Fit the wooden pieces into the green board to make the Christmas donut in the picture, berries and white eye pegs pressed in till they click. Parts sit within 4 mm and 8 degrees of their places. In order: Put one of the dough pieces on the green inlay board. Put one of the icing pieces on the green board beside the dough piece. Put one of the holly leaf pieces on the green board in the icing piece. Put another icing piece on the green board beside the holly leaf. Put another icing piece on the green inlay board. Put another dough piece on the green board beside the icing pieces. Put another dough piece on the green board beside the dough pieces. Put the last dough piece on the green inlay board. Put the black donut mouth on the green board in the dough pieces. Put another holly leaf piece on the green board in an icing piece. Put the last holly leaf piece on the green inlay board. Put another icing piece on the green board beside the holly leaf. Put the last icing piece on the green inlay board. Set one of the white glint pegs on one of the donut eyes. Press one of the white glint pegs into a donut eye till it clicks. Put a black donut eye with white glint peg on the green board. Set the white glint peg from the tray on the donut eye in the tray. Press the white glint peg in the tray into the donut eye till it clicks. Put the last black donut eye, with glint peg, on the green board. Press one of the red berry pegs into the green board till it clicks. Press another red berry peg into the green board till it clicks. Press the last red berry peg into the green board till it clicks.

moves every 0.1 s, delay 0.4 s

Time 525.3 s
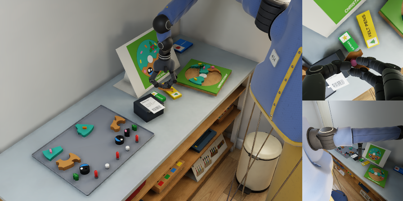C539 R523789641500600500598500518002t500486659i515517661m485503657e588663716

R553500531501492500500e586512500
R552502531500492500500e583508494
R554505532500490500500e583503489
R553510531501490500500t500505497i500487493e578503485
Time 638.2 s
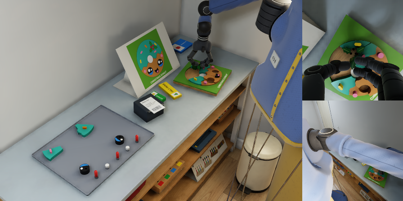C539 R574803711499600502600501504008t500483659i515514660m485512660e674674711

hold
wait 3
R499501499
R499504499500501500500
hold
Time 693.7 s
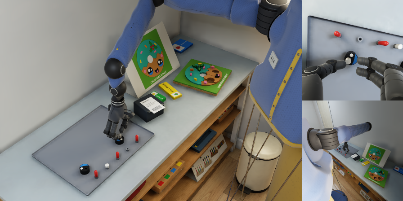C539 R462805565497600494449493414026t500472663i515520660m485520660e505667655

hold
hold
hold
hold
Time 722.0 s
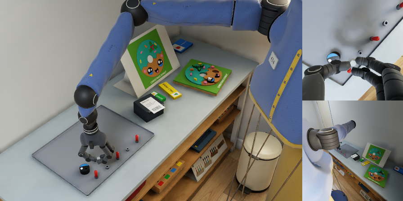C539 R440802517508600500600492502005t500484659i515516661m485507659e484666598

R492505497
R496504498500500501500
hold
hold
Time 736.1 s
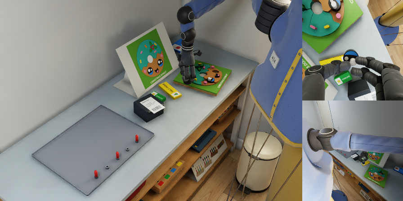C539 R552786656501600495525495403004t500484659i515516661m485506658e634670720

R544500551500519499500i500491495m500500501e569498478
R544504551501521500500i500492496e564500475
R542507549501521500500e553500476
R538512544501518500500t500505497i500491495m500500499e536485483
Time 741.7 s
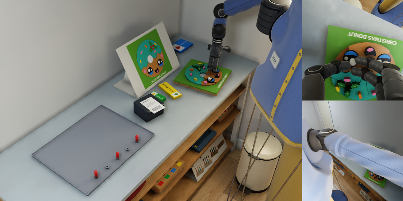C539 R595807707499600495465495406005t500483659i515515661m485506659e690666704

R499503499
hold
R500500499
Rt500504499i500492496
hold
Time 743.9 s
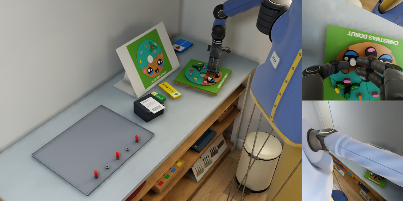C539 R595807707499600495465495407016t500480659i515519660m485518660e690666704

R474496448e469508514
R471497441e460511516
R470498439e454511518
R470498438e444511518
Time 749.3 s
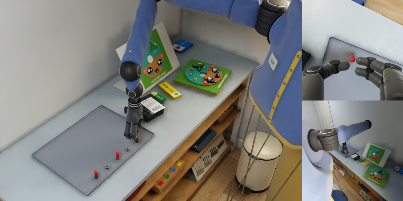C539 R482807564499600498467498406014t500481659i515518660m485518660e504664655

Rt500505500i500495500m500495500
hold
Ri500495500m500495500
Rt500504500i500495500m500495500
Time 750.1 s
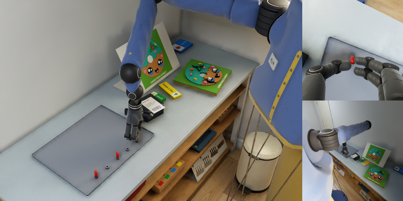C539 R482809564499600498467498406005t500485659i515514661m485513660e504665654

Rt500505498i500495498m500499499
Rm500498499
R501497499
R501494499i500494497
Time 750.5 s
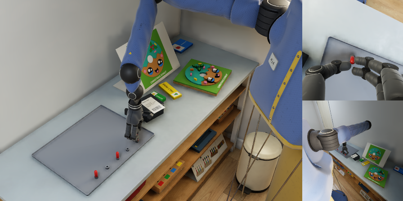C539 R482809564499600498467498406003t500485659i515513661m485509660e504665654

R501490500t500505498
R501487500
R501486499
R501486499
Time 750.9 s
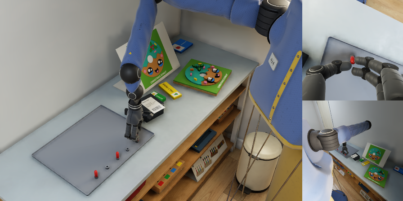C539 R482809564499600498467497406002t500486659i515514661m485508659e504664655

R501489499
R501494499
hold
hold
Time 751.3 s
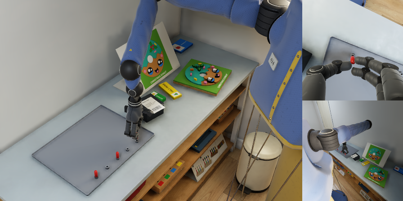C539 R482804564499600498467497406002t500486659i515514662m485508659e505662656

R502491500
R503482503
R507473509
R513470518
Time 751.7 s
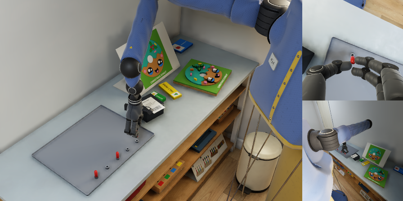C539 R482802564499600498467497406002t500486659i515514662m485508659e505661656

R520470532501498499500e526484535
R526476543501496499500e535487544
R531482551501493499500e543494549
R534488556501492499500e551500553
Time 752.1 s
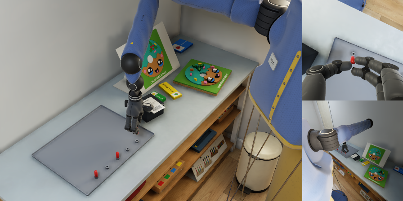C539 R484794567499600497467497406002t500486659i515514662m485508659e510657663

R535494558501493499500e556504552
R535496558501493499500
R535498555501493499500
R534499556501494499500
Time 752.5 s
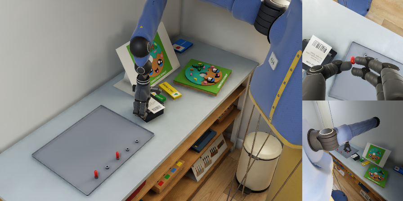C539 R495786586500600498474498403002t500486659i515514662m485508659e528653683

R532499553501494499500
R532499552502494499500
R531499550502495500500
R530499549501495500500i500492496m500499500
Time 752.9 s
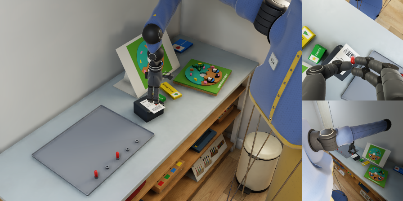C539 R509784610500600498484498401002t500486659i515514662m485508659e555658703

R531499551501494500500
R531499552501494499500e577524515
R531499552502495499500
R532499553502495500500
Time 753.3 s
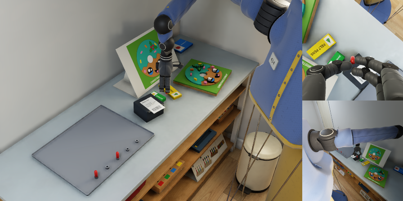C539 R522784632501600499492499400002t500486659i515514662m485508659e586666716

R533499555502494500500e576517501
R534499556501494500500e574517496
R535499557501494499500e569510494
R534499557502493500500e561505491
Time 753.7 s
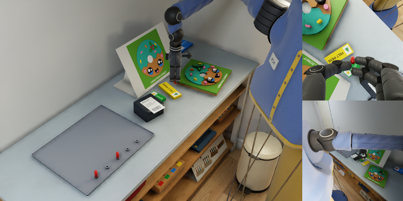C539 R536785654502600499500499400001t500486659i515514662m485507659e619675720

R534499559502493500500e557502489
R534502559502493500500e553500488
R533506557502493500500e545500488
R531512552502493499500e536500490
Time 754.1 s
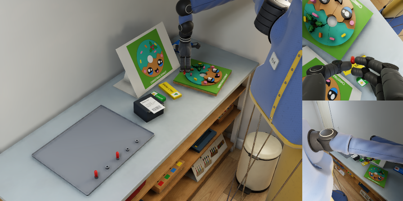C539 R550785678502600499509499400001t500486659i515514662m485507659e648680718

R527516546502494500500
R520521535e512486497
R513523524501499500500e500473503
R506521512e489470507
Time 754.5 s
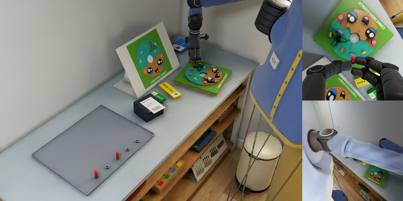C539 R565787703502600501520500402001t500486659i515514662m485507659e668680713

R502516504e487478506
R499507500e490487504
Re494495502
hold
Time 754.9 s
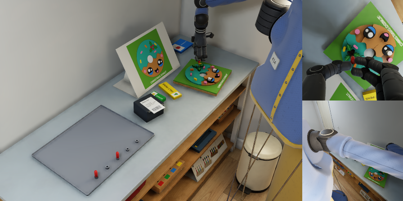C539 R573796716503600501524500403001t500486659i515514662m485507659e671671713

hold
hold
hold
R498500498
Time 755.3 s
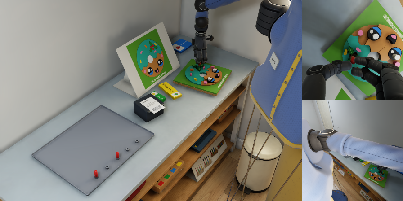C539 R573799717502600502524501403001t500486659i515514662m485507659e669668713

R497500498
hold
hold
hold
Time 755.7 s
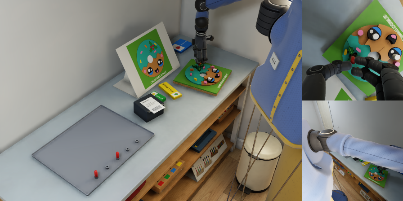C539 R573799717502600502524501403001t500486659i515514662m485507659e669668713

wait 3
R500502499502500499500e490495503
R500506499504500498500e488496504
R500506499e490500503
R500506499e494503502
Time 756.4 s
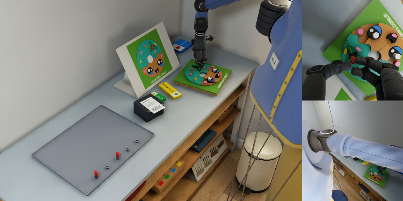C539 R572800717502600502524501403001t500486659i515514662m485507659e669668714

R500504499
R500502499
hold
hold
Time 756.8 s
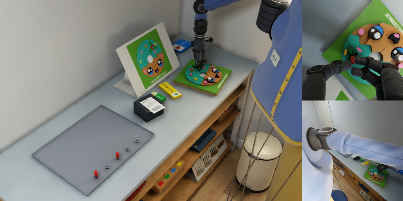C539 R573802717504600505524504403001t500486659i515514662m485507659e665667715

hold
hold
hold
R501499499
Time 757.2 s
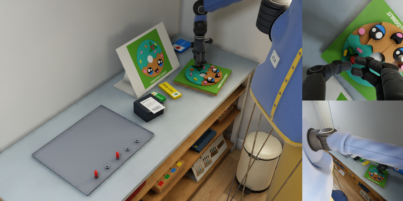C539 R572803717504600505524504403001t500486659i515514662m485507659e665667715

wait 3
R499501502
R499503504
R499504504
R499504502
R500504501
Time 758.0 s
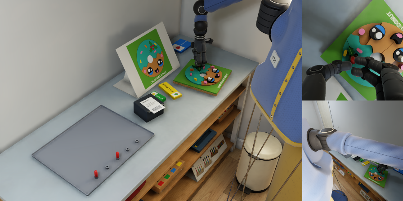C539 R573804717504600505524504403001t500486659i515514662m485507659e665667715

R500503500
R500502499
R500502499
hold
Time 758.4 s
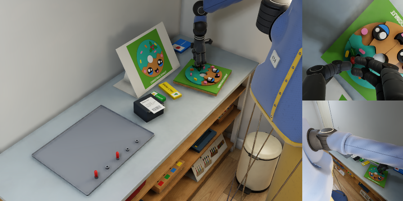C539 R572806719504600505524504403001t500486659i515514662m485507659e664667715

hold
hold
R499501500t500507496i500489494m500497498
Rt500512492i500485491m500494496
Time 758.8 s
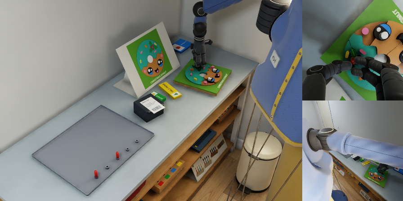C539 R573807719504600505524504403001t500486659i515514661m485507659e663667715

Rt500514491i500484490m500492495
Rt500515491i500483491
R500502499
R500503499m500497499
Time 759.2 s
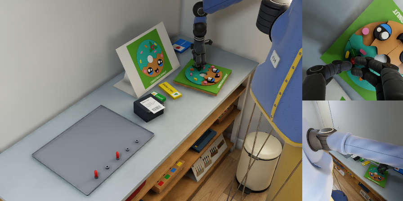C539 R572807719504600505524504403001t500486659i515514661m485505658e663667715

Ri500482490
hold
hold
R500503499
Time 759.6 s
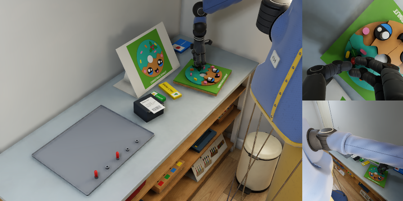C539 R572807719504600505524504403000t500487659i515515661m485501655e663667715

R500504499
R500505499
R500505500e499507500
R499503500e498507500
Re496503501
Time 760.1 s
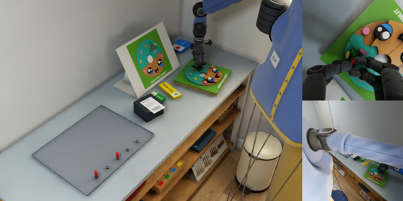C539 R572808719504600505524504403000t500487659i515515661m485501655e663667715

hold
hold
R499500499
R499497499
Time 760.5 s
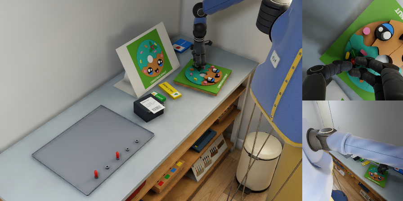C539 R573808720504600505524504403000t500487659i515515661m485500655e663668715

hold
Ri500480490m500496498
R500497498
hold
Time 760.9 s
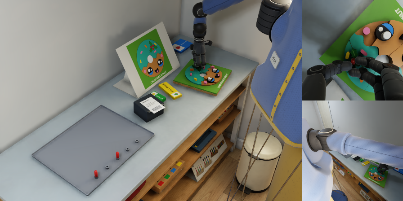C539 R573808720504600505524504403000t500488659i515515661m485501656e663668715

Rt500512493i500485492m500497498
Rt500504497i500495497m500499499
Rt500499500i500501500m500501500
Rt500498500i500503500m500502500
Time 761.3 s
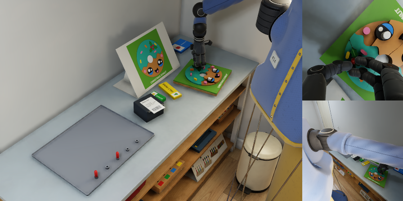C539 R572808719504600505524504403000t500488660i515514662m485500656e663668715

Rt500496500i500504500m500504500
R500499499t500494500i500506500m500509501
Rt500495499i500503498m500513502
Ri500500498m500511503
Rt500499499m500508503
hold
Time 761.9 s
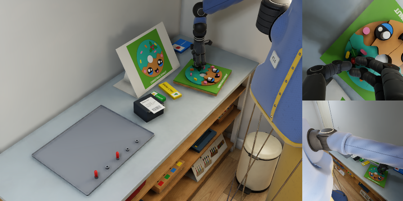C539 R572808720504600505524504403003t500485660i515517662m485503656e663668715

R500498499i500499500
R500493499i500499500
R500487498m500501500
R498481495e503500499
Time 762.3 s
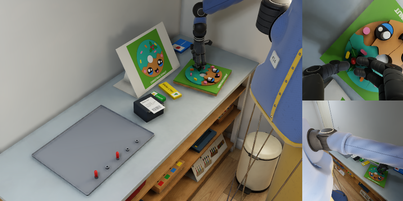C539 R572808720504600505524504403013t500481659i515518660m485515659e663668715

R494476490
R488475479
R481477467e482499505
R473481456e472501508
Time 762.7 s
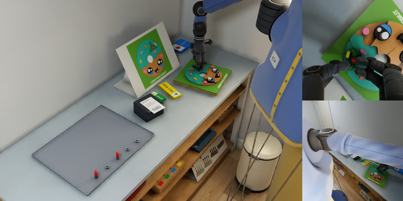C539 R572805719504600505524504403014t500481659i515518660m485517660e665667715

R467486447499500500500e461504509
R465491442e452504510
R464494440498500500500e445502509
R465498440e441502508
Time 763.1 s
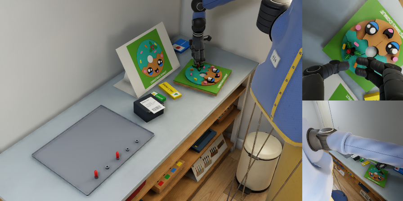C539 R566795709503600506524505403014t500481659i515517660m485517660e660666716

R466498441e437502505
R465498441e433500503
R466499441498500500500e432499499
R466499441
